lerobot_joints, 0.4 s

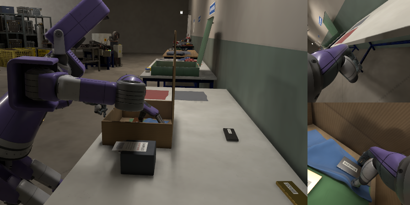R joints 120 25 -96 120 48 -98 109, 488 -25 835, 0 0 -100, 96 -27 0, 64, tips 15 7 124, 21 87 126, 4 86 125, -13 87 122. L joints -17 18 48 137 27 -52 24, 275 476 752, 21 14 -97, -80 -55 -25, 0, tips 21 -44 80, 18 -48 125, 6 -44 75, -10 -40 66. Torso joints 315. Base. Camera 314 -1129 1251, 16 95 -25, 99 -17 1
{"right_j1.pos": 119.9, "right_j2.pos": 25.4, "right_j3.pos": -95.9, "right_j4.pos": 119.7, "right_j5.pos": 48.4, "right_j6.pos": -98.0, "right_j7.pos": 109.3, "right_grip.pos": 67, "right_thumb_x.pos": 14.6, "right_thumb_y.pos": 7.1, "right_thumb_z.pos": 124.5, "right_index_x.pos": 21.0, "right_index_y.pos": 86.6, "right_index_z.pos": 125.5, "right_middle_x.pos": 3.9, "right_middle_y.pos": 86.5, "right_middle_z.pos": 125.2, "right_ring_x.pos": -12.8, "right_ring_y.pos": 86.6, "right_ring_z.pos": 121.6, "left_j1.pos": -17.4, "left_j2.pos": 17.7, "left_j3.pos": 47.9, "left_j4.pos": 137.2, "left_j5.pos": 26.6, "left_j6.pos": -52.1, "left_j7.pos": 24.4, "left_grip.pos": 0, "left_thumb_x.pos": 21.0, "left_thumb_y.pos": -44.4, "left_thumb_z.pos": 80.1, "left_index_x.pos": 17.6, "left_index_y.pos": -48.0, "left_index_z.pos": 124.6, "left_middle_x.pos": 6.0, "left_middle_y.pos": -43.5, "left_middle_z.pos": 74.5, "left_ring_x.pos": -10.3, "left_ring_y.pos": -39.7, "left_ring_z.pos": 66.3, "t1.pos": 315.2, "forward.pos": 0.0, "left.pos": 0.0, "turn_left.pos": 0.0}

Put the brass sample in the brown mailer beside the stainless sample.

{"right_j1.pos": 127.4, "right_j2.pos": 26.1, "right_j3.pos": -90.7, "right_j4.pos": 121.7, "right_j5.pos": 58.1, "right_j6.pos": -101.7, "right_j7.pos": 107.0, "right_grip.pos": 67, "right_thumb_x.pos": 14.7, "right_thumb_y.pos": 7.4, "right_thumb_z.pos": 124.5, "right_index_x.pos": 21.0, "right_index_y.pos": 86.7, "right_index_z.pos": 125.5, "right_middle_x.pos": 4.0, "right_middle_y.pos": 87.0, "right_middle_z.pos": 125.2, "right_ring_x.pos": -12.9, "right_ring_y.pos": 86.7, "right_ring_z.pos": 121.5, "left_j1.pos": -17.4, "left_j2.pos": 17.7, "left_j3.pos": 47.9, "left_j4.pos": 137.2, "left_j5.pos": 26.7, "left_j6.pos": -52.0, "left_j7.pos": 24.4, "left_grip.pos": 0, "left_thumb_x.pos": 20.9, "left_thumb_y.pos": -44.5, "left_thumb_z.pos": 80.0, "left_index_x.pos": 17.6, "left_index_y.pos": -48.1, "left_index_z.pos": 124.9, "left_middle_x.pos": 6.6, "left_middle_y.pos": -43.5, "left_middle_z.pos": 74.8, "left_ring_x.pos": -10.3, "left_ring_y.pos": -39.9, "left_ring_z.pos": 66.5, "t1.pos": 315.2, "forward.pos": 0.0, "left.pos": 0.1, "turn_left.pos": 0.0}
